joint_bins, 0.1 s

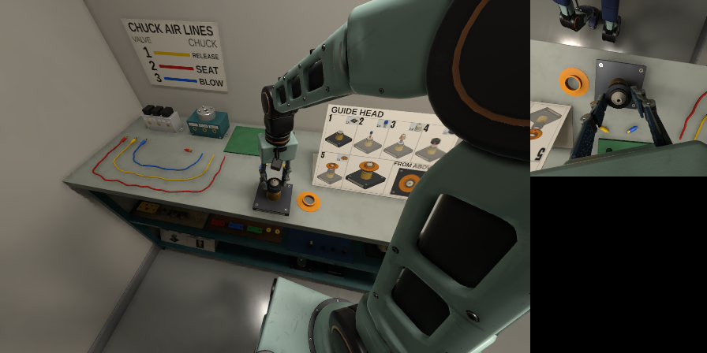R joints -32 12 7 113 -2 55 -171, 355 259 101, 0 0 -100, -52 85 0, 53. Torso joints 315. Base. Camera -7 161 568, 61 22 -76, 34 -94 0

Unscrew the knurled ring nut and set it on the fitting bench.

154 130 158 128 120 128 127 72 128 128 128 128
